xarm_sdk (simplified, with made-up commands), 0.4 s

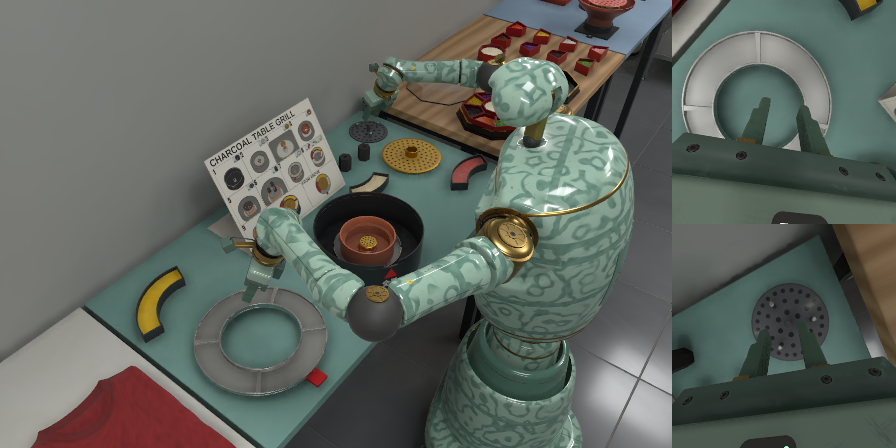R 660 -455 77, 38 -18 -91, -43 -90 0, 34. L 574 411 140, 36 12 -93, 34 -94 1, 34. Base. Camera 18 1128 1130, 32 -67 -67, -90 -44 0
right.set_servo_cartesian([660.0, -454.6, 76.7, -180.0, -24.7, -25.4])
right.set_gripper_position(262)
left.set_servo_cartesian([574.1, 411.2, 139.7, 179.4, -22.2, 19.9])
left.set_gripper_position(265)
base.move(0.0, 0.0, 0.0)

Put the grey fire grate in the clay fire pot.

right.set_servo_cartesian([662.2, -456.6, 71.0, -180.0, -24.6, -25.9])
left.set_servo_cartesian([573.7, 410.8, 140.1, 179.5, -22.3, 19.8])
base.move(0.1, -0.1, 0.0)
